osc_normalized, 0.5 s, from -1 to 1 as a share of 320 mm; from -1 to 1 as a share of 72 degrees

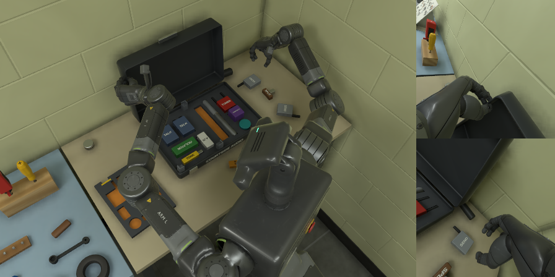R 418 -663 127, 0 0 -100, 99 -11 0, 44, tips 15 17 124, 24 76 125, 7 76 125, -10 40 66, -21 39 59. L 685 -166 270, 69 -61 -38, -61 -78 15, 1, tips 16 -40 124, 24 -55 126, 7 -56 125, -10 -41 58, -21 -41 53. Base. Camera -101 427 1268, 33 -46 -82, -81 -59 0

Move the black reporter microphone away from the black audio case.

[0.000, 0.001, 0.000, 0.000, 0.000, 0.000, 0.10, 0.000, 0.000, 0.000, 0.000, 0.000, 0.000, 0.000, 0.000, 0.000, 0.000, 0.000, 0.000, 0.000, 0.000, 0.000, -0.203, 0.070, -0.002, -0.019, -0.095, 0.019, 1.00, 0.000, 0.000, 0.000, 0.000, 0.000, 0.000, 0.000, 0.000, 0.000, -0.003, -0.002, -0.004, -0.001, -0.003, -0.006, 0.000, 0.000, 0.000]
